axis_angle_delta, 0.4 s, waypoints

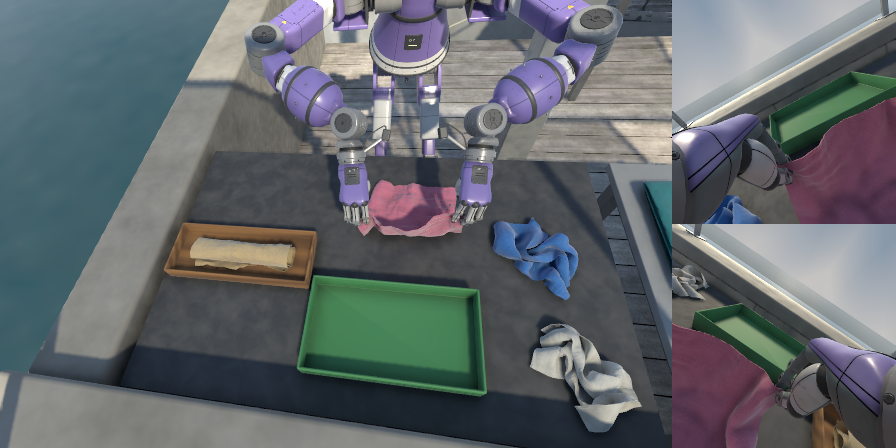R 655 -140 920, 18 7 -98, 98 0 18, 0, tips 16 45 122, 22 56 125, 4 54 124, -12 51 122. L 654 83 919, 19 -13 -97, -98 0 -19, 0, tips 13 -42 125, 22 -50 126, 4 -50 125, -13 -47 122. Base. Camera 1119 -97 1647, -52 -13 -85, -7 99 -11

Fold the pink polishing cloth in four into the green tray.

right position: -4.4 0.0 -1.3; rotation: 0.01 -1.00 -0.02 8.6; thumb: 0.2 1.5 -0.7; index: -0.1 -1.2 -0.5; middle: 0.0 -0.3 -0.2
left position: -4.4 -0.1 -1.4; rotation: -0.01 -1.00 0.01 8.4; thumb: 0.4 -2.6 -1.1; index: -0.3 1.5 -0.7; middle: 0.0 0.7 -0.4
base: 0.0 0.0 0.0
